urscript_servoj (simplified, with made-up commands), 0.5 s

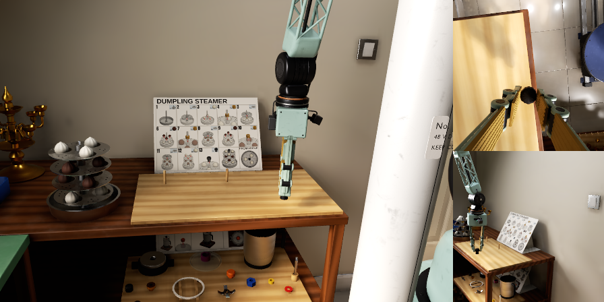R joints -5 41 119 0 20 -70, 689 56 103, 0 0 -100, -97 26 0, 32. Torso joints 155. Camera -272 401 546, 93 -16 -32, -16 -99 3
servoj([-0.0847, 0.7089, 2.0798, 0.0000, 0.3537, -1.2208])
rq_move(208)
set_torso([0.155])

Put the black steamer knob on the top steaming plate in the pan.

servoj([-0.1466, 0.7008, 2.0500, -0.0121, 0.3913, -1.3545])
rq_move(223)
